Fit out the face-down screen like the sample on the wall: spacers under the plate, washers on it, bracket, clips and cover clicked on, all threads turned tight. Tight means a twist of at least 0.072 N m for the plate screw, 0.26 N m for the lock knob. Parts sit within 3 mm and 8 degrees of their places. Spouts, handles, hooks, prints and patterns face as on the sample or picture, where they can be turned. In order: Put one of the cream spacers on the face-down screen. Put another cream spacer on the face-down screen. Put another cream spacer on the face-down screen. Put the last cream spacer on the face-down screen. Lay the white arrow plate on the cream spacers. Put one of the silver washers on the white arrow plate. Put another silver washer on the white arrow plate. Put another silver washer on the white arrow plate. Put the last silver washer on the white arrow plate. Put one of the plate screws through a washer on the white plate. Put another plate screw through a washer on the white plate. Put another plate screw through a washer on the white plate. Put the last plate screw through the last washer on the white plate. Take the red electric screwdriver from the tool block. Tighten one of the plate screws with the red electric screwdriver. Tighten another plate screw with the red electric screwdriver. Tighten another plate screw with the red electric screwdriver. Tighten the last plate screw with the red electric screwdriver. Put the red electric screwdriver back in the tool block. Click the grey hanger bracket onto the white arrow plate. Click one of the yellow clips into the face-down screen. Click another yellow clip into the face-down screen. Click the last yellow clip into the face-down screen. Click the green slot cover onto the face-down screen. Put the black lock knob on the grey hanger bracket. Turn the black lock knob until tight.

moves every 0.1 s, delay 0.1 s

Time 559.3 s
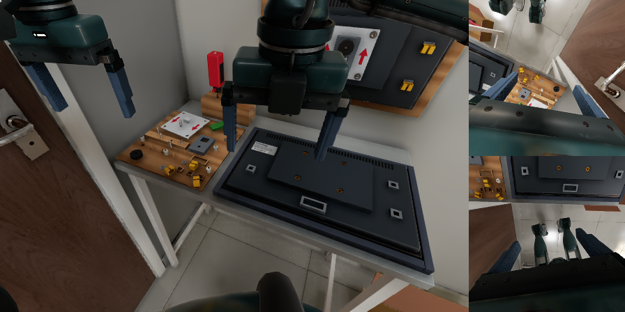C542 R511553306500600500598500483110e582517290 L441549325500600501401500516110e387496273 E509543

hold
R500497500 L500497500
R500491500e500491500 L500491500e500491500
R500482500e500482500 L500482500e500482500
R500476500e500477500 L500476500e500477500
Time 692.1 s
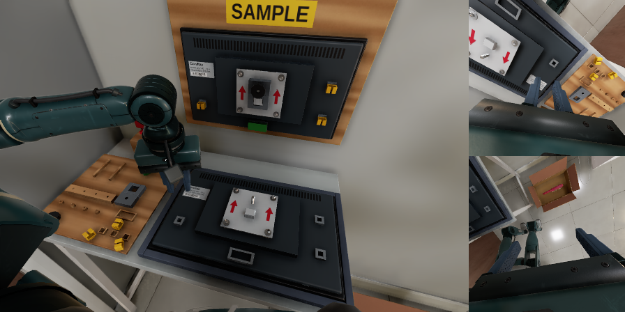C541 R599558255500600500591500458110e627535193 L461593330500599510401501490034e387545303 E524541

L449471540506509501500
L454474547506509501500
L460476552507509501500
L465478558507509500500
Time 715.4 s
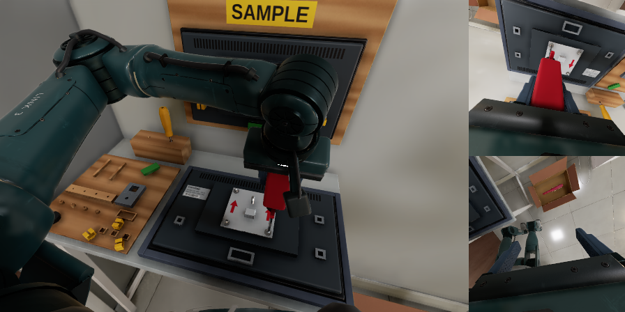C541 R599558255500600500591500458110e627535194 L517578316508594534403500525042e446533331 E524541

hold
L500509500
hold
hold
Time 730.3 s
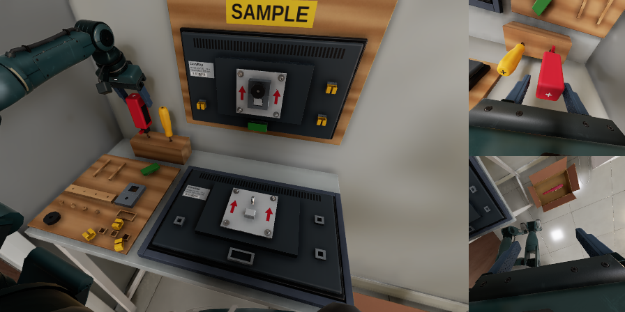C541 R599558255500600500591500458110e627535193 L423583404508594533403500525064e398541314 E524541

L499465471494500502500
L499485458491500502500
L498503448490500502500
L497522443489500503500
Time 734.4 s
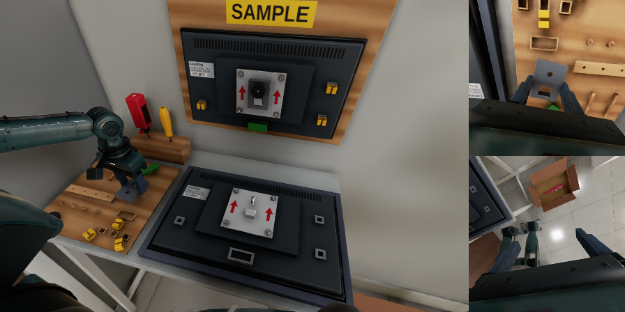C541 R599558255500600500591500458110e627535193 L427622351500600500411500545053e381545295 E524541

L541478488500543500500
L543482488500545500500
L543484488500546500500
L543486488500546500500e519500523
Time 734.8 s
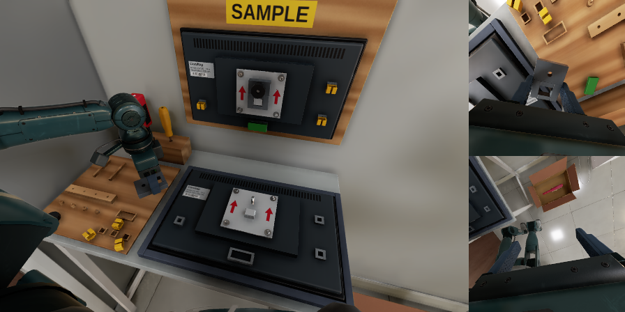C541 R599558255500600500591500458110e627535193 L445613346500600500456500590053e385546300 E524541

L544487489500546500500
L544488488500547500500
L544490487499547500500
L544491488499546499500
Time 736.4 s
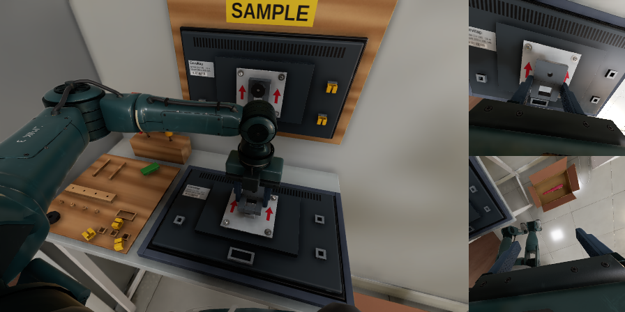C541 R599557255500600500591500458110e627535194 L507609329500600500597500475053e432550330 E524541

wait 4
L500500501
hold
hold
hold
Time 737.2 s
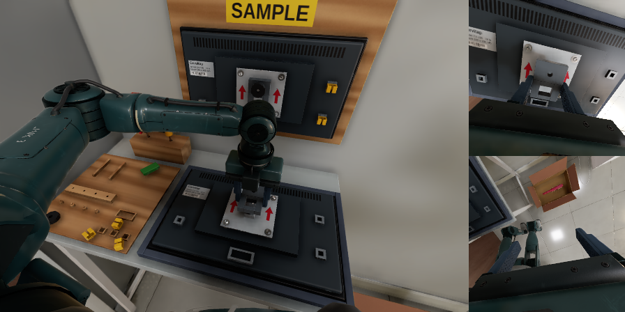C541 R599557255500600500591500458110e627535194 L507609329500600500597500475053e432550330 E524541

L499504500
L499509501500501500500
L500511501
L500511500
L500511500
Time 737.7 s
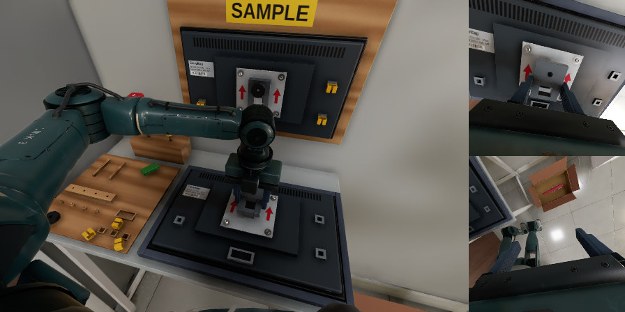C541 R599557255500600500591500458110e627535194 L507612329500600500597500474053e432552329 E524541

L500510500
L500509500
L500509500
hold
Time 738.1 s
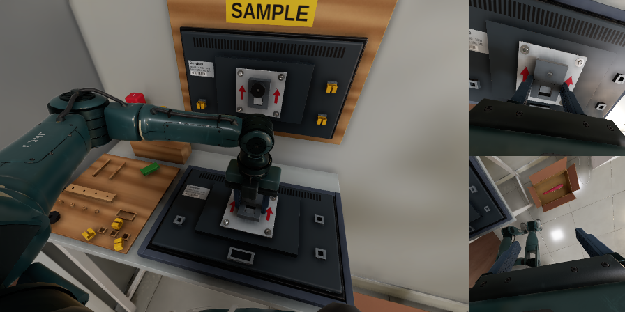C541 R599557255500600500591500458110e627535194 L507617329500600500597500474053e432554329 E524541

hold
hold
L500507500
L500511500
L500515500
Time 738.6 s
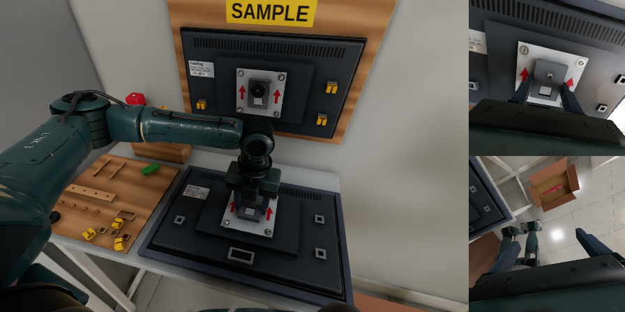C541 R599557255500600500591500458110e627535194 L507617329500600500597500474053e433554330 E524541

L499518500
L499519500
L499517500
L499513500e499503499
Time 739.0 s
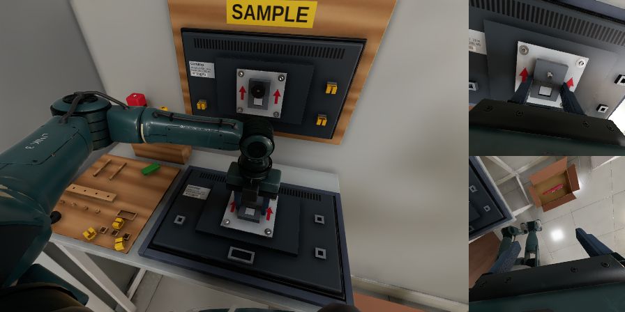C541 R599557255500600500591500458110e627535194 L507618330500600501597500474053e433555330 E524541

L499508500e500498500
L499503500e500498500
L499499500
L500498500
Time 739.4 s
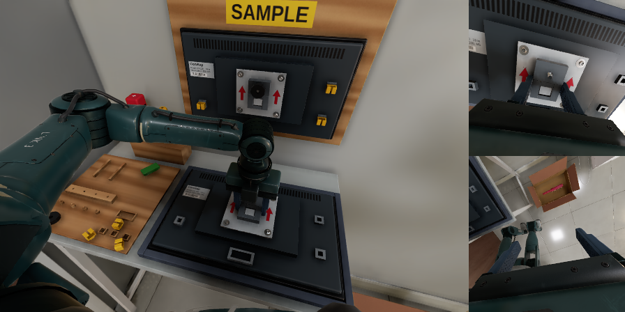C541 R599558255500600500591500458110e627535193 L507618329500600501597500474053e433554329 E524541

hold
hold
hold
L499498500499500500510
hold
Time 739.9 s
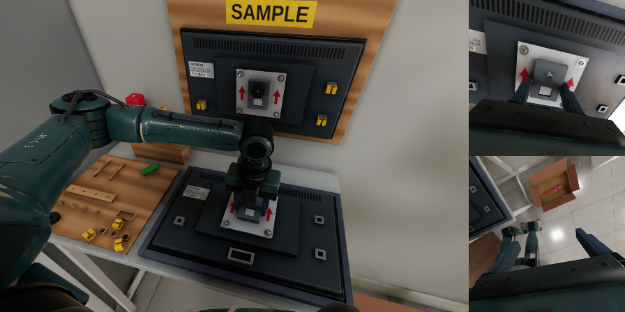C541 R599558255500600500591500458110e627535193 L507618329500600501597500474053e433554329 E524541

L500498500
hold
hold
hold
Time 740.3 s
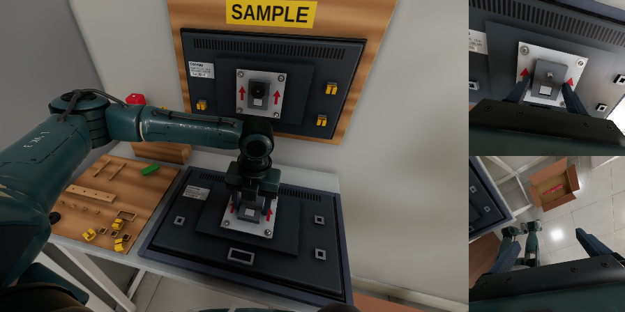C541 R599558255500600500591500458110e627535193 L507618329500600500597500474063e432554329 E524541

hold
hold
L500501500
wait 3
L500495499
L499490499500499500500
L495486499500496500500
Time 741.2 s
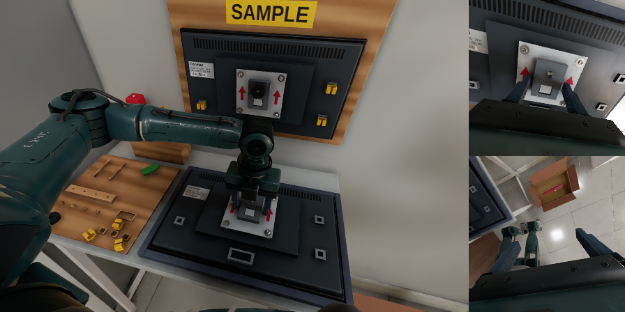C541 R599558255500600500591500458110e627535193 L507616329500600500597500474063e432553329 E524541

L489486499500491500469
L475487496500480500500
L461488493500469500500
L452491492500463500500
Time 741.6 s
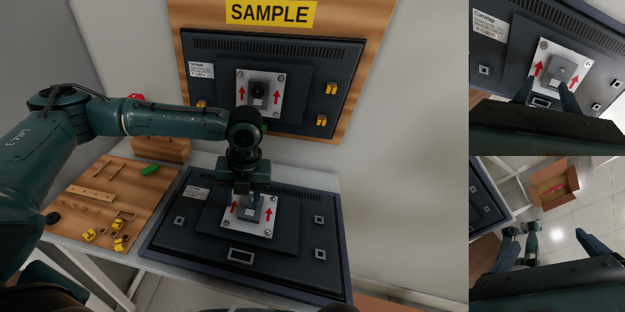C541 R599558255500600500591500458110e627535193 L499611328500600500600500496045e426551328 E524541

L449495491500460501500
L449498490499459501500
L449500490499459501500
L448501490500460501500
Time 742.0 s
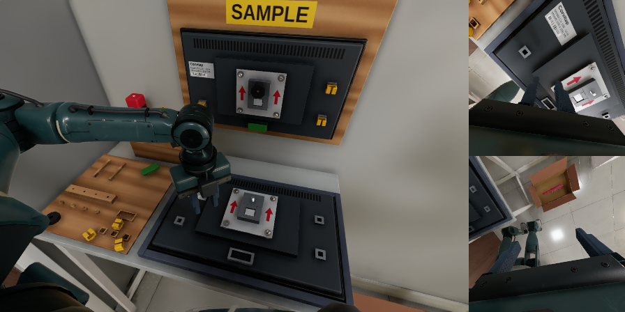C541 R599558255500600500591500458110e627535193 L475609323500600500581500558032e400549316 E524541

L448502489500460501500
L449504488500460500500
L449507488500460500500
L449509488499460500500
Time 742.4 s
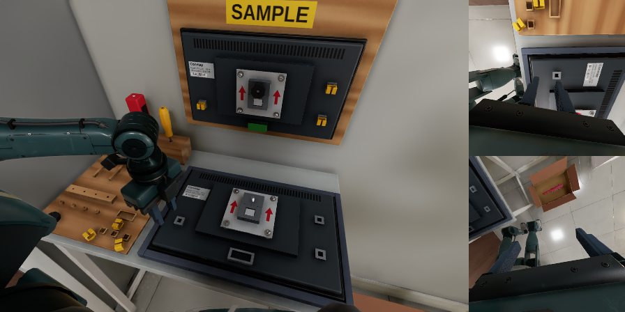C541 R599558255500600500591500458110e627535193 L453610318500600500535499594032e382545296 E524541

L449511487499461501500
L452515487500463501500e479486450
L458519488500466501500e485490457
L471519492500476500500
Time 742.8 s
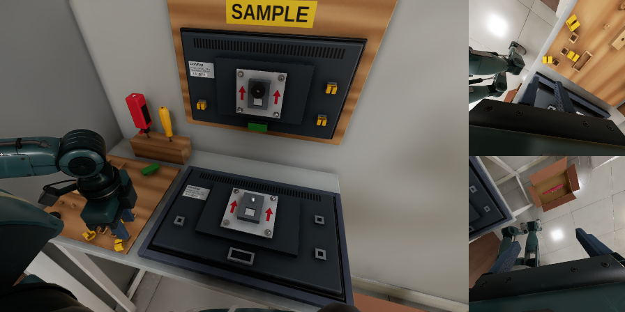C541 R599558255500600500591500458110e627535193 L435615313500600500486500599032e373539279 E524541

L484517496500488500500
L493511499500496500500
L498504500500499500500
hold
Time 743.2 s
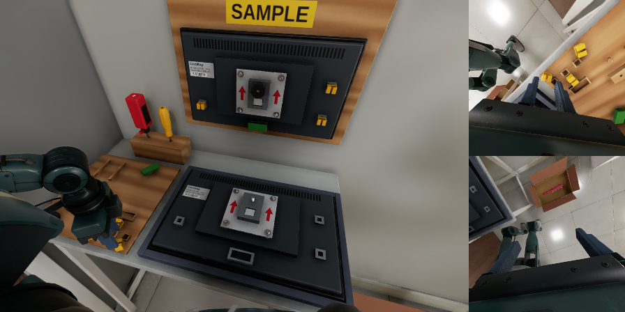C541 R599558255500600500591500458110e627535193 L428621312500600500469500595032e371538272 E524541

L501500500
hold
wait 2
L500504500
L500510500
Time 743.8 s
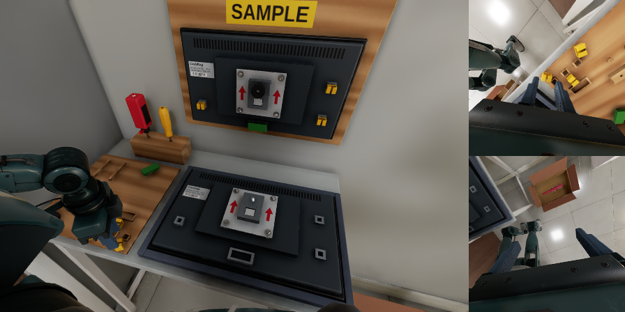C541 R599558255500600500591500458110e627535193 L428621312500600500469500595032e371538272 E524541

L500514500500499500500
L500516500
L500514500
L500512499
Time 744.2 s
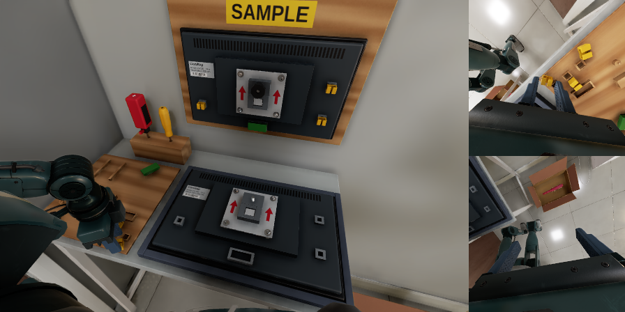C541 R599558255500600500591500458110e627535193 L428627312500600500468500595032e372538275 E524541

L500507500
hold
L500500500
L500500500500500500482
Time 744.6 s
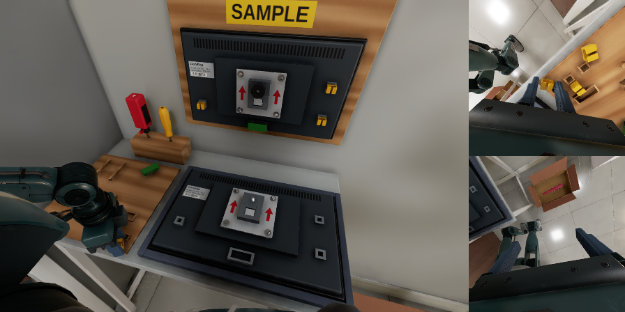C541 R599558255500600500591500458110e627535193 L428630312500600500468500595032e372539276 E524541

hold
hold
hold
hold
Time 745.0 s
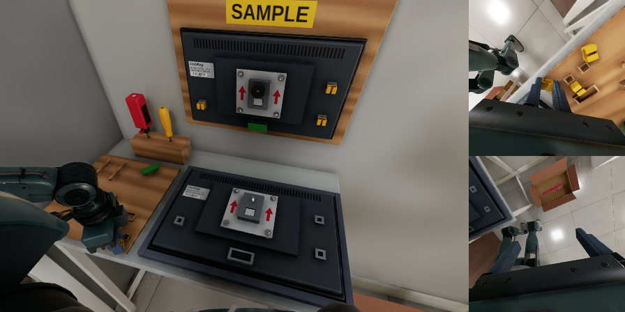C541 R599558255500600500591500458110e627535193 L428630312500600500468500595021e372539276 E524541

L500500500500500500491
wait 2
L500498500
L501495500
L504489501500499500500
L509483502500498500500
L525478505500494500500
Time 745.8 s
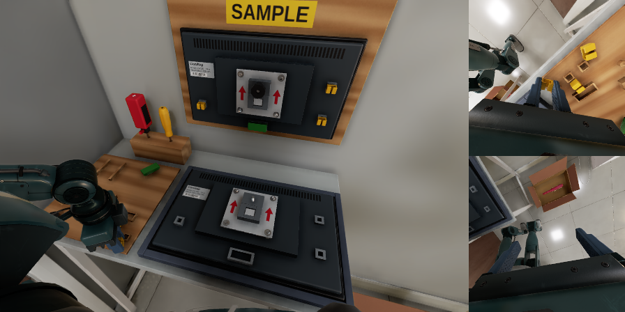C541 R599558255500600500591500458110e627535193 L429628312500600500468500595021e372539276 E524541

L543475507500490500500
L555477510500488501500
L559482510500487500500
L561485510500486500500
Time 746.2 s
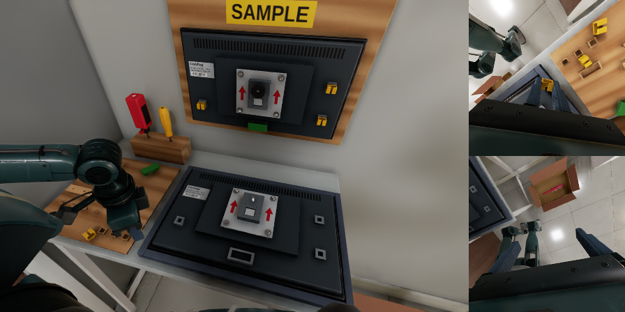C541 R599558255500600500591500458110e627535193 L445618315500600500456500590021e377543289 E524541

L562487509500485500500e547510558
L564489509500485500500
L564491508500485500500
L564492507500485499500
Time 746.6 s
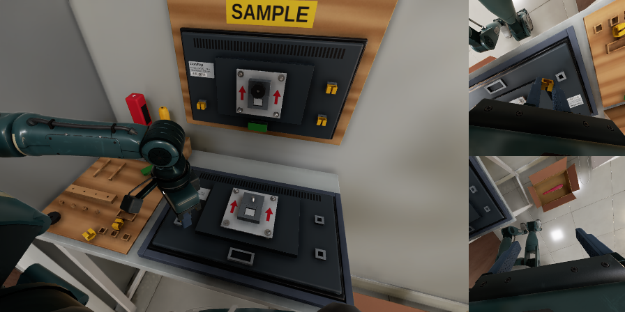C541 R599558255500600500591500458110e627535193 L472612319499600500438499579021e398549314 E524541

L564493507500485499500
L564494506500486499500e564501525
L564495505500486499500
L565497505500485500500
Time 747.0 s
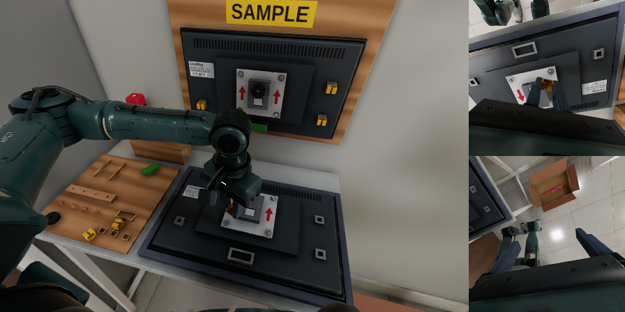C541 R599558255500600500591500458110e627535193 L499609322499600500422500563021e424551328 E524541

L564499505500485500500
L564501505501485499500
L564503505501484499500
L560508505500485499500
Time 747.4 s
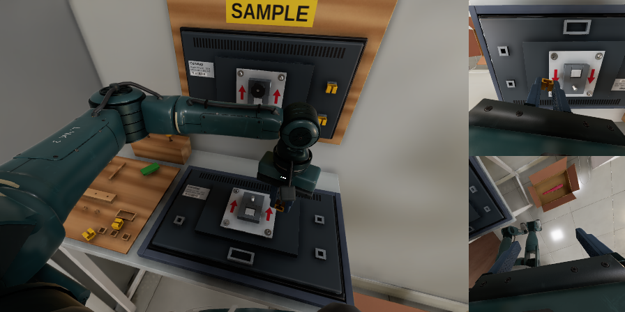C541 R599557255500600500591500458110e627535194 L526608324499600500410499544021e452552331 E524541

L554512505500487499500e552503487
L537515504501491499500
L520515503501495499500
L507511502
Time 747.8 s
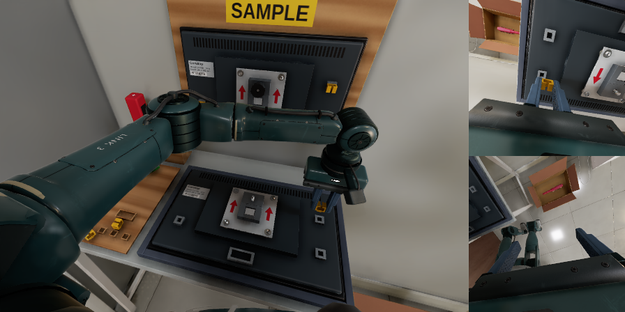C541 R599557255500600500591500458110e627535194 L548612325499600500404499527021e474553326 E524541

hold
L500500500
hold
hold
hold
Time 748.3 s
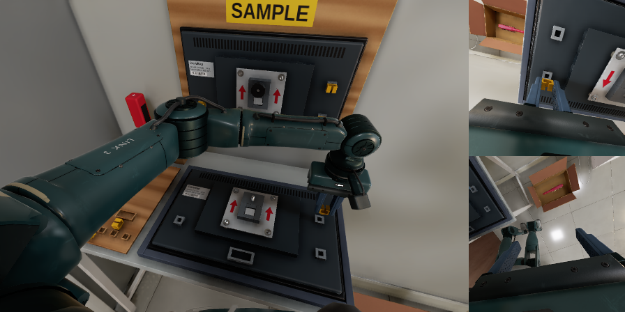C541 R599557255500600500591500458110e627535194 L550614326500600500403500525021e475555325 E524541

hold
L500507500
L500514500500501500500
L500517500
L500516500
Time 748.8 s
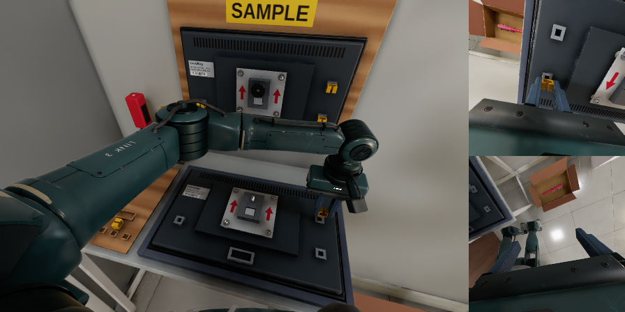C541 R599557255500600500591500458110e627535193 L550618326500600500403500526021e475556324 E524541

L500513500
L500510500
hold
hold
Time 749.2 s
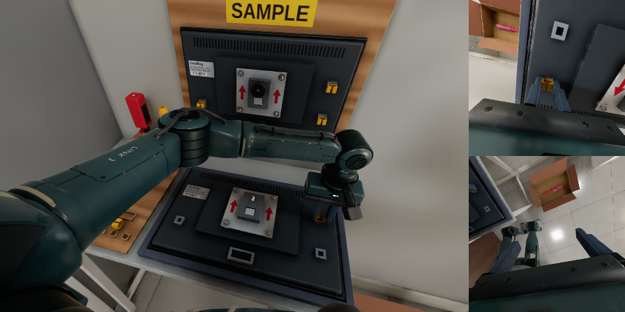C541 R599557255500600500591500458110e627535194 L550623326500600500403500526021e476559324 E524541

hold
L500507500
L500511500
L500515500
L500519500
L500520500
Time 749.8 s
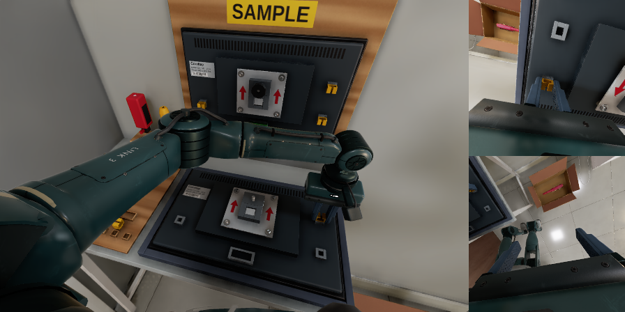C541 R600557255500600500591500458110e628535194 L551623326500600501403500526021e476560324 E524541

L500519500
L500515500
L500510500
L500505500
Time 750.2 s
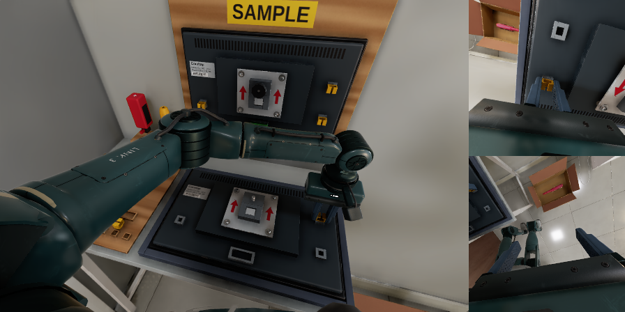C541 R600557255500600500591500458110e628535194 L551623327500600501403500526021e476560324 E524541

L500501500
L500500500
hold
hold
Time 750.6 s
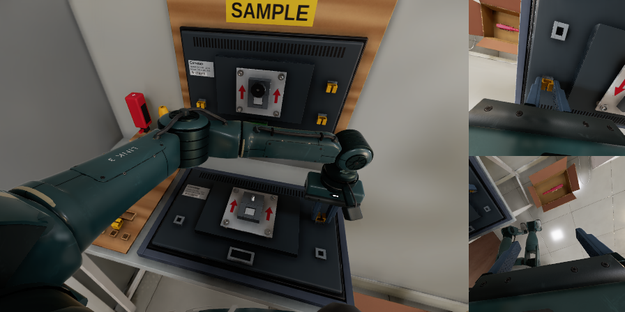C541 R599557255500600500591500458110e627535194 L550622326500600501403500526021e476559324 E524541

L500499500499500500510
hold
hold
L500500500
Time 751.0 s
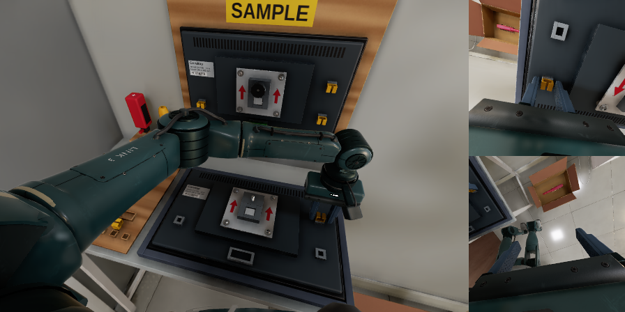C541 R599557255500600500591500458110e627535194 L550622326500600500403500526031e475559324 E524541

hold
hold
L500492500
L499484500
L495481500500502500500e497488504
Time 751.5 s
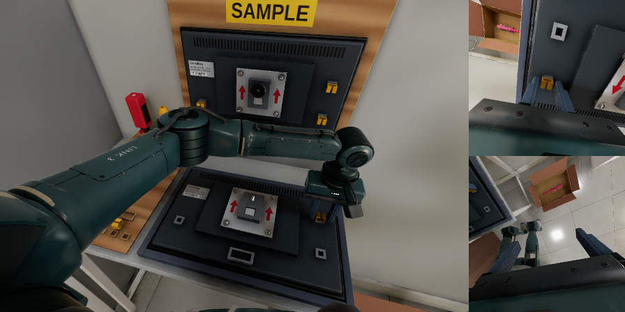C541 R599557255500600500591500458110e627535194 L550620326500600500403500526031e475559324 E524541

L488481500500504501500e489488506
L470481500500510500500e471488512
L452481500500516500500
L440484500500520500500
